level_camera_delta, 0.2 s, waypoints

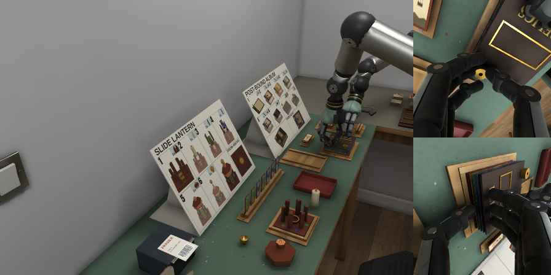R 549 745 1365, -38 71 -59, -38 -70 -60, 18, tips 0 -18 145, 23 17 146, 0 17 146, -23 17 146. L 465 731 1287, 0 100 -1, 99 -1 -13, 12, tips 0 14 144, 23 -4 143, 0 -16 147, -23 -4 143. Base. Camera 785, -2 47 88, 100 5 0

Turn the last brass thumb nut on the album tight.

R500498500500500500501t500500500i500500500m500499500r500500500 L498502499500500500488t500492497i500500500m500512496r500500500 B500500500
